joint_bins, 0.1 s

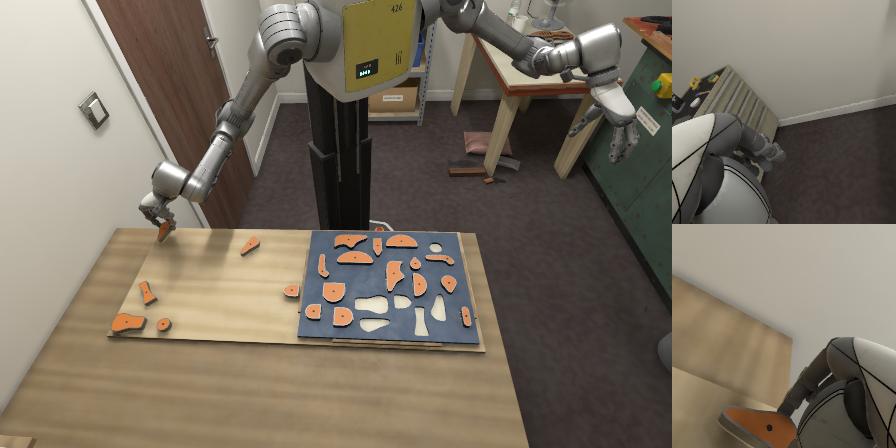R joints -38 19 40 113 2 -100 98, -7 -700 946, 1 0 -100, -75 -67 0, 17, tips 15 27 134, 17 73 135, 7 47 72, -11 45 64. L joints 23 54 -17 128 40 -91 45, 582 339 1162, 0 0 -100, -100 0 0, 104, tips 9 10 133, 25 -112 135, 6 -113 135, -11 -113 131. Torso joints 915. Base. Camera 892 -568 1737, -58 30 -75, 51 86 -6

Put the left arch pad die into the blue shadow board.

129 127 122 136 124 127 125 5 128 128 128 128 128 128 128 128 128 128 128 128 128 128 128 128 128 128 128 255 128 128 128 128 128 128 128 128 128 128 128 128 128 128 128 128
